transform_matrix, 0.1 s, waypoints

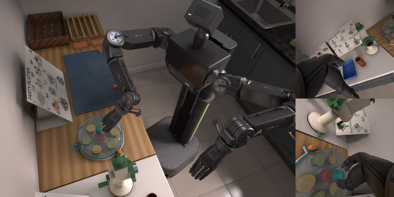R 565 -29 146, 19 -42 -89, 92 39 1, 32, tips 13 17 104, 20 62 105, 5 61 106, -8 34 55, -18 32 50. L 418 401 311, 0 0 -100, -100 0 0, 81, tips 13 10 103, 18 -89 104, 3 -90 105, -11 -90 102, -24 -88 86. Base. Camera 805 475 1062, -43 -45 -78, -78 62 8
right matrix: -0.338 0.923 0.186 0.565 0.824 0.385 -0.415 -0.029 -0.455 0.013 -0.890 0.146; gripper: 0.032; thumb: 0.013 0.017 0.104; index: 0.020 0.062 0.105; middle: 0.005 0.061 0.106; ring: -0.008 0.034 0.055; little: -0.018 0.032 0.050
left matrix: 0.000 -1.000 -0.002 0.418 -1.000 0.000 -0.002 0.401 0.002 0.002 -1.000 0.311; gripper: 0.081; thumb: 0.013 0.010 0.103; index: 0.018 -0.089 0.104; middle: 0.003 -0.090 0.105; ring: -0.011 -0.090 0.102; little: -0.024 -0.088 0.086
base: 0.000 0.000 0.000

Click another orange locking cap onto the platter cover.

right matrix: -0.260 0.958 0.119 0.549 0.879 0.286 -0.382 -0.147 -0.400 0.005 -0.917 0.144; gripper: 0.031; thumb: 0.013 0.018 0.104
left matrix: 0.000 -1.000 -0.001 0.418 -1.000 0.000 -0.001 0.401 0.001 0.001 -1.000 0.311
base: 0.000 0.000 -0.001
